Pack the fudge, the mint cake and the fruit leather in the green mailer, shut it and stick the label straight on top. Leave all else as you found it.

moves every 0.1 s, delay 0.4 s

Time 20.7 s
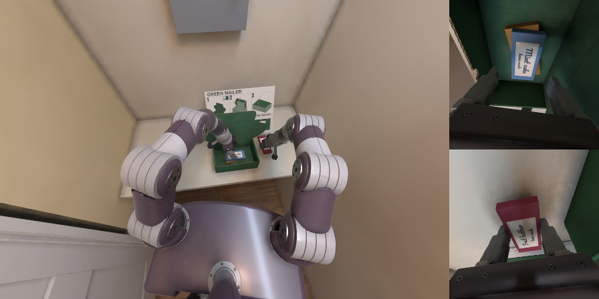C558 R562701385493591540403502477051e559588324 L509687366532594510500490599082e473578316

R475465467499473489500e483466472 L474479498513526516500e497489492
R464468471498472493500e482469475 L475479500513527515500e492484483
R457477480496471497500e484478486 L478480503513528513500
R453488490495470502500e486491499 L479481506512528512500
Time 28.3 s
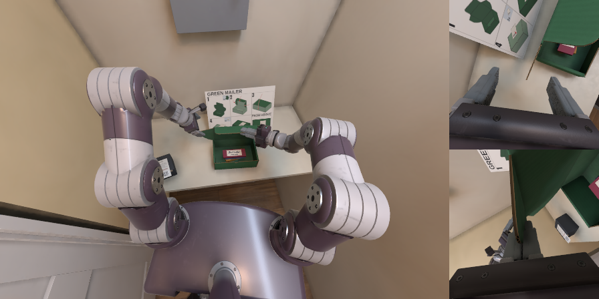C557 R518647369416519551505596471006e559577304 L468650378529586543527535411082e452548307

R500498499501500501529
hold
hold
R500500499
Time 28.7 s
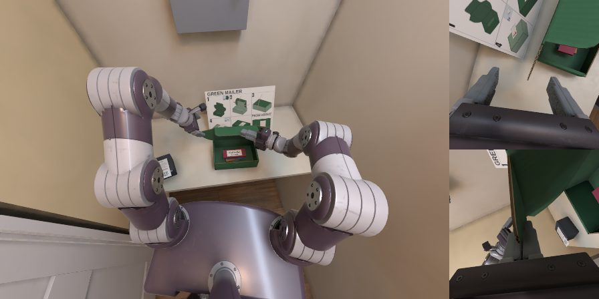C557 R518648369416516551504597476006e559579305 L468650378529586543527535411082e452548307

R500501499
R500508498
R500517498
R500522498
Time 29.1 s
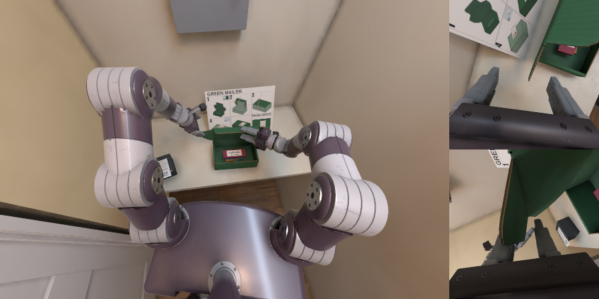C557 R518648369415515551504597477036e559579305 L468650378529586543527535411082e452548307

R500524499
R500523501
R500517502
R500501499
